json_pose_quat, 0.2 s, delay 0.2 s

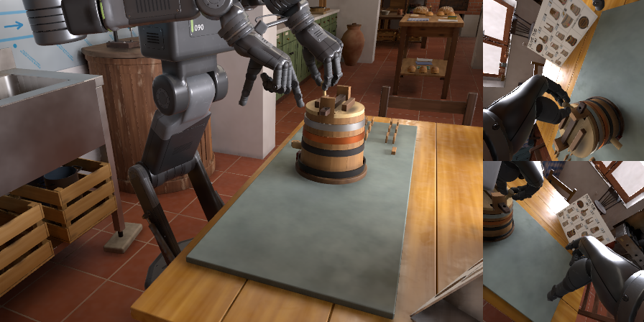R 494 -241 1091, 1 1 -100, 87 49 1, 72, tips 15 -12 123, 15 106 124, 6 44 74, -10 40 66, -21 39 60. L 482 -22 1087, -6 38 -92, -99 12 11, 6, tips 15 -36 124, 24 -57 125, 6 -57 124, -10 -43 56, -22 -41 51. Base. Camera 982 -869 1315, -62 67 -41, 74 67 -2
{"right": {"position": [0.494, -0.241, 1.091], "rotation": [0.001, 0.504, 0.864, 0.005], "gripper": 0.072, "thumb": [0.015, -0.012, 0.123], "index": [0.015, 0.106, 0.124], "middle": [0.006, 0.044, 0.074], "ring": [-0.010, 0.040, 0.066], "little": [-0.021, 0.039, 0.060]}, "left": {"position": [0.482, -0.022, 1.087], "rotation": [0.105, -0.644, 0.740, 0.165], "gripper": 0.006, "thumb": [0.015, -0.036, 0.124], "index": [0.024, -0.057, 0.125], "middle": [0.006, -0.057, 0.124], "ring": [-0.010, -0.043, 0.056], "little": [-0.022, -0.041, 0.051]}, "base": [0.000, 0.000, 0.000]}

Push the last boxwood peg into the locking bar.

{"right": {"position": [0.494, -0.240, 1.092], "rotation": [0.001, 0.504, 0.864, 0.004], "gripper": 0.071, "index": [0.015, 0.105, 0.123]}, "left": {"position": [0.483, -0.013, 1.060], "rotation": [0.108, -0.648, 0.735, 0.165], "gripper": 0.000, "thumb": [0.016, -0.042, 0.122], "index": [0.022, -0.052, 0.124], "middle": [0.006, -0.055, 0.123], "little": [-0.021, -0.042, 0.052]}}
